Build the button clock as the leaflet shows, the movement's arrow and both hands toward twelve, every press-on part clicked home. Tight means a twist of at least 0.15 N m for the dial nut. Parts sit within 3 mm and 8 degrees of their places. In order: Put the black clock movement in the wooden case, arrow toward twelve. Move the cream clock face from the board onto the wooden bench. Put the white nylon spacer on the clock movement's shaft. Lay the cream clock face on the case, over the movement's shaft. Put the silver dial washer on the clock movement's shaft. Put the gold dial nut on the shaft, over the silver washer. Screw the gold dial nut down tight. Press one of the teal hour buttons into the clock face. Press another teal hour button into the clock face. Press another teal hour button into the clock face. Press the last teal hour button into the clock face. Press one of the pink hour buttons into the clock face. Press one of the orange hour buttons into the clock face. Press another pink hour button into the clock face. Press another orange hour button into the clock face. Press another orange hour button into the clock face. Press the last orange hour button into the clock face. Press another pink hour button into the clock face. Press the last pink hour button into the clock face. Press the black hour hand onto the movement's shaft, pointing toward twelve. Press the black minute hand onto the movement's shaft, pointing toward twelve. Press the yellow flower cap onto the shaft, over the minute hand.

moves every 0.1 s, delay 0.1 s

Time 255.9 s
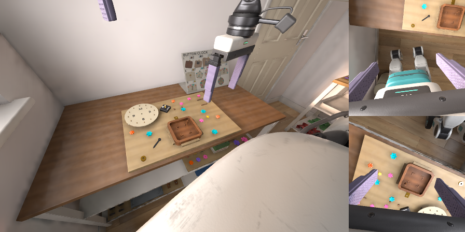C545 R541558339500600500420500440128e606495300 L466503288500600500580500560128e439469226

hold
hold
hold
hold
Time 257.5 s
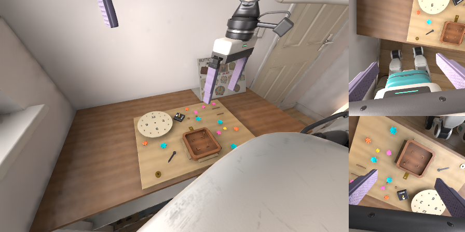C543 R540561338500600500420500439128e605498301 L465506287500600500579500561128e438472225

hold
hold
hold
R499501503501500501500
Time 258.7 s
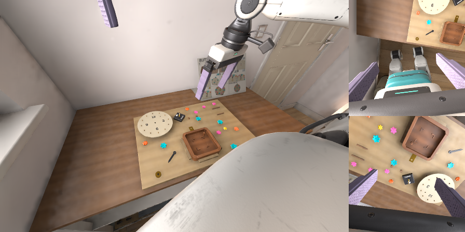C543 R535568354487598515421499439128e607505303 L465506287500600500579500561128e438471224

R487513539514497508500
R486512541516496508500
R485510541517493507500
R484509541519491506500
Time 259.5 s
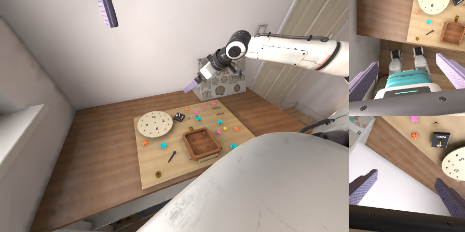C543 R522576388462574555438524425128e610525310 L465506287500600500579500561128e438471224

R477492522531477490500e499519504
R475490516533475486500
R472486510536473483500
R470486502538472480500
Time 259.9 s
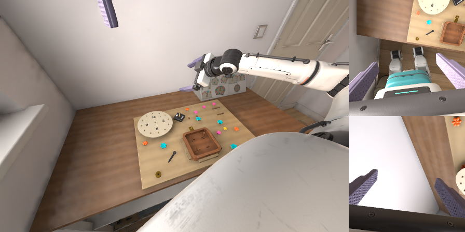C543 R512573397449552569474567431128e610535311 L465507287500600500579500561128e438471224

R468485493539472478500
R465486486541472477500
R463487479543472476500e497512504
R462488472543472477500
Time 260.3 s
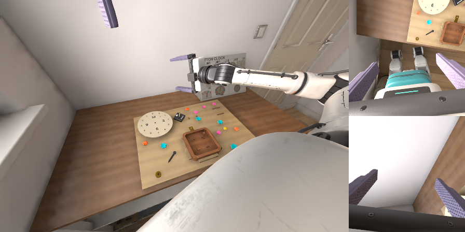C543 R497567393432529568525596485128e609541312 L465507287500600500579500561128e438471224

R461489466543472480500
R461495460541473483500
R463498458538473487500
R466500457534473490500
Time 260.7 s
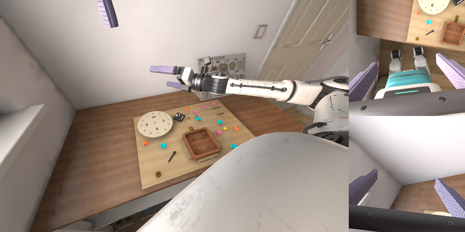C543 R479563376413512548541570558128e607546314 L465506287500600500579500561128e438471224

R470507458528473491500e490512508
R475515461521474491500
R480527465514474489500
R486533472507476487500e481512513
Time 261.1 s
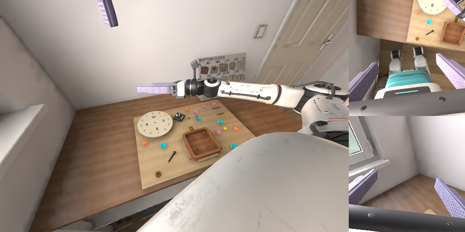C543 R467568358402513513517536592128e603552317 L465506287500600500579500561128e438471224

R493539480503480483500e479509514
R500543488500484479500e479505514
R507544495499488477500
R513545502499491475500
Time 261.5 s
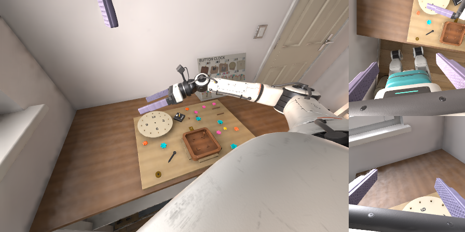C543 R465586350409539486498530595128e594556323 L465506287500600500579500561128e438471224

R519543508499495473500
R524539514500498472500
R528534518501500472500
R530528521501503473500
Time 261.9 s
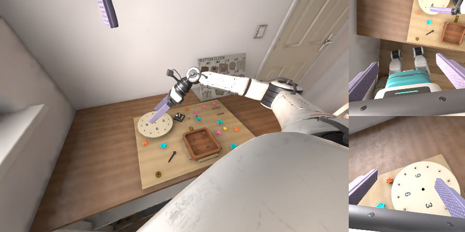C543 R474604355433572480504531595128e585555329 L465507287500600500579500561128e438471224

R532521524502505474500
R533514525503506476500
R533508524504507477500
R531504522504508479500
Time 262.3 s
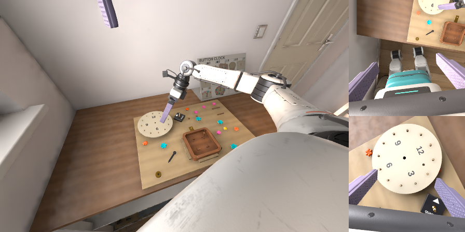C543 R489613366464592487523522595128e577552333 L465507287500600500579500561128e438471224

R528500521504508482500
R526497519504507484500
R523495516504506487500
R518495512503506489500
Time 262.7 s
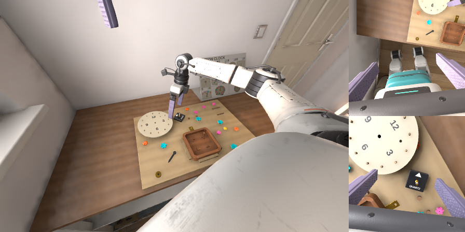C543 R501612375488599496538508592128e571548335 L465507287500600500579500561128e438471224

R514495510502505491500
R510496507502503494500
R506498504502502497500
hold
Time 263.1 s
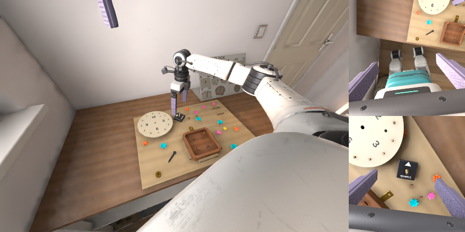C543 R507610379499600500545500590128e569546336 L465507287500600500579500561128e438471224

hold
hold
R499507499500500500460
R499516499500501500460
R499528500500502500460
